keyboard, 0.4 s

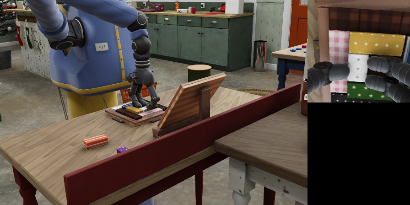R -55 487 1391, 1 100 -1, -65 1 76, 23, tips 0 -25 159, 15 21 160, -15 21 160. Base. Camera 524, -1 32 95, 100 4 0

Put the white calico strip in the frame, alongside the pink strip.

> a1 z6 thumb 0 -14 6 index 0 11 3 middle 0 12 4
